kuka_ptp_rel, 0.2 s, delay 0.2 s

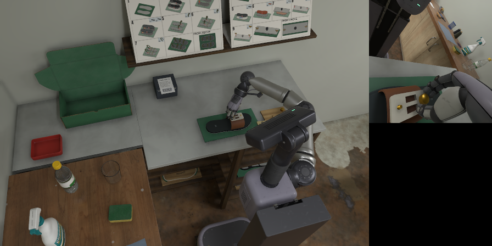R joints 108 31 74 73 -37 -87 -89, 493 -50 95, 1 0 -100, -59 81 0, 22, tips 12 22 104, 20 56 105, 5 56 105, -8 34 55. Torso joints 726. Base. Camera -339 448 1274, 57 -17 -80, -26 -97 2

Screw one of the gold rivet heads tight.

PTP_REL {A1 0.01, A2 -0.56, A3 -0.18, A4 -0.69, A5 0.01, A6 -0.79, A7 -1.27}
GRIP(21.5)
